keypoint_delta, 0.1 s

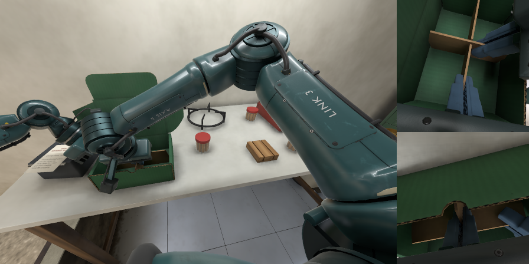R -191 327 293, -9 88 46, -98 0 -19, 2. L -259 321 300, 56 82 10, 19 -1 -98, 2. Base. Head -19 36. Camera 374, 0 58 81, 100 0 0

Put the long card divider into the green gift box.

R500500500539500508461500492 L500500500505500474495500526 B500500500
